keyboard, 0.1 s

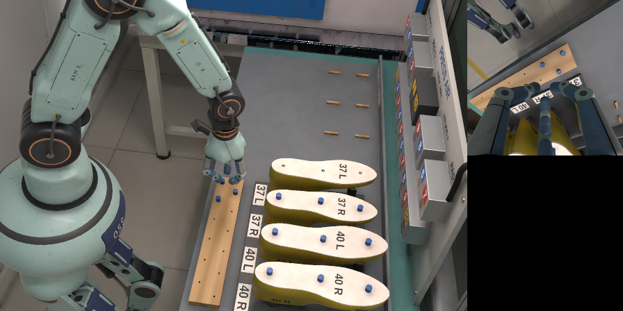R -16 1000 853, 0 100 0, 93 0 36, 20, tips 0 -18 146, 15 9 146, -15 9 146. Base. Camera 1137, 0 74 68, 100 0 0

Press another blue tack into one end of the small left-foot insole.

> a7 f20 w2
